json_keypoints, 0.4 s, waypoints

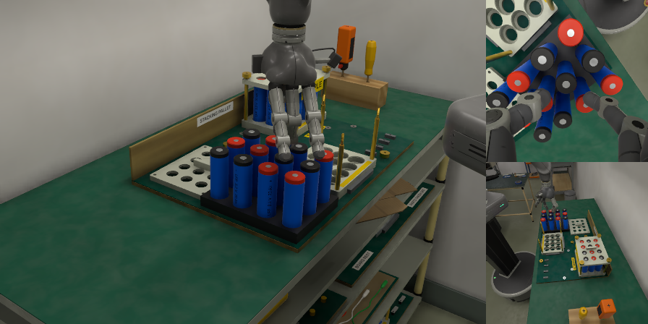R 417 281 187, -3 1 -100, -94 33 3, 44, tips 0 -34 176, 30 123 159, 0 33 178, -30 123 159. Base. Camera -393 843 623, 77 -45 -45, -50 -87 2
{"arm": {"points": [421.0, 280.0, 307.3, 447.5, 271.0, 186.4, 387.2, 292.0, 188.5], "thumb": [0.0, -34.5, 175.6], "index": [30.3, 122.8, 158.8], "middle": [0.0, 32.7, 178.1], "ring": [-30.3, 122.8, 158.8]}, "base": [0.0, 0.0, 0.000]}

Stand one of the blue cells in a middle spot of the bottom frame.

{"arm": {"points": [419.7, 278.0, 267.3, 446.5, 268.9, 146.3, 385.6, 290.1, 148.5], "thumb": [0.0, -35.0, 175.7], "index": [30.3, 125.9, 156.5], "middle": [0.0, 32.9, 177.5], "ring": [-30.3, 125.9, 156.5]}, "base": [-0.2, 0.0, 0.000]}
